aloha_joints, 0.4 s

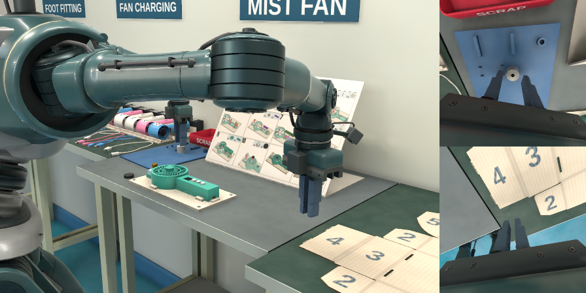R joints 106 64 -118 104 -86 76 -144, 439 -339 99, 0 0 -100, 3 -100 0, 10. L joints 92 55 -112 75 -83 71 14, 518 401 46, 0 0 -100, -9 -100 0, 36. Torso joints 373. Base. Camera -109 -980 452, 47 84 -27, 87 -49 0
[1.614, 0.967, -1.954, 1.317, -1.455, 1.239, 0.239, 0.33, 1.851, 1.124, -2.056, 1.817, -1.508, 1.318, -2.516, 0.09, 0.373, 0.000, 0.000, 0.000]

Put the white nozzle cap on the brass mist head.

[1.590, 0.953, -1.972, 1.299, -1.451, 1.201, 0.234, 0.33, 1.849, 1.124, -2.057, 1.817, -1.509, 1.316, -2.516, 0.09, 0.373, 0.000, 0.000, 0.000]
